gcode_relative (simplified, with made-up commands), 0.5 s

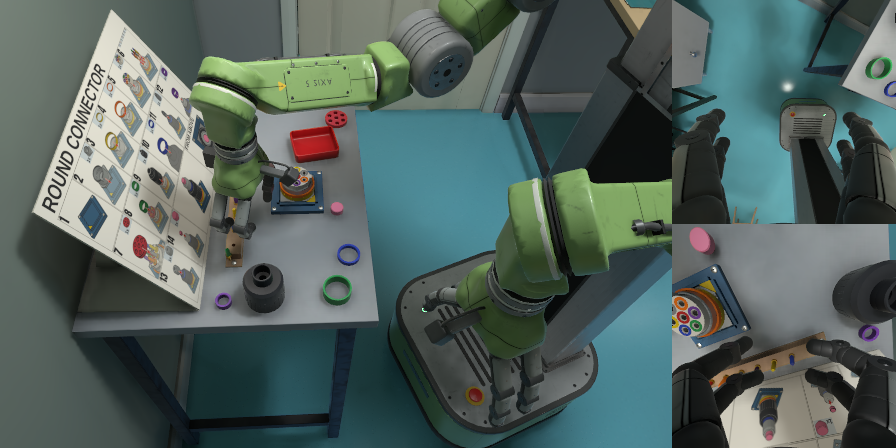R 572 -172 65, -1 -1 -100, 63 77 -1, 56, tips 18 -41 144, 18 30 132, -18 31 132, -18 -30 132. L 404 201 176, 0 0 -100, 0 -100 0, 126, tips 18 74 147, 18 -74 147, -18 -74 147, -18 74 147. Base. Camera 667 343 749, -26 -52 -81, -92 40 4

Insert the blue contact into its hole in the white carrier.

T1 G91 G1 X11.8 Y6.0 Z-15.1 A0.2 B-0.2 C-10.1 S27.6
T1 M100 (thumb) 0.0 13.2 -9.6
T1 M100 (index) 0.0 -10.3 0.4
T1 M100 (middle) 0.0 -9.6 0.4
T1 M100 (ring) 0.0 10.5 0.4
T2 G91 G1 X0.0 Y0.3 Z0.0
